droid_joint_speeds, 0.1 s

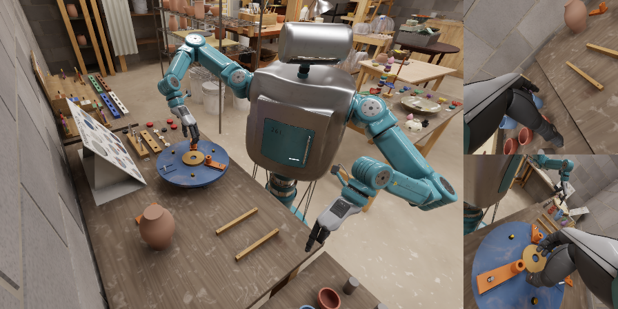R joints 59 117 -61 132 134 -51 -68, 298 -362 158, 2 1 -100, 39 92 2, 50, tips 15 14 124, 24 79 125, 6 79 125. L joints 51 52 -34 127 54 -85 30, 482 219 133, 0 0 -100, -92 39 0, 72, tips 15 12 123, 16 -106 124, 6 -44 74. Torso joints 249. Base. Camera 944 160 706, -71 -36 -61, -47 88 3

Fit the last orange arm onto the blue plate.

[-0.30, -0.03, 0.29, 0.09, -0.35, 0.50, 0.95, 0.48, 0.000, 0.000, 0.000, 0.000, 0.000, 0.000, 0.000, 0.000, 0.000, 0.00, 0.00, 0.00, 0.00, 0.00, 0.00, 0.00, 0.25, 0.000, 0.000, 0.000, 0.000, 0.000, 0.000, 0.000, 0.000, 0.000, 0.000, 0.000, 0.000, 0.00]
